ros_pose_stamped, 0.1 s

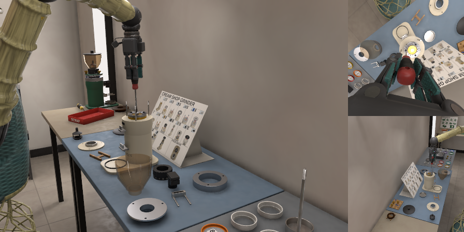R 628 -130 412, 2 -1 -100, 73 69 1, 31. Base. Camera 151 -1365 594, 46 85 -27, 88 -48 -1
pose: {position: {x: 0.6282, y: -0.1301, z: 0.4116}, orientation: {x: 0.396, y: 0.918, z: 0.000, w: 0.012}}
gripper: {position: 0.0306}
base: {forward: 0.0000, left: 0.0000, turn_left: 0.000}

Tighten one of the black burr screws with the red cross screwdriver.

pose: {position: {x: 0.6281, y: -0.1296, z: 0.4124}, orientation: {x: 0.167, y: 0.986, z: 0.000, w: 0.008}}
gripper: {position: 0.0000}
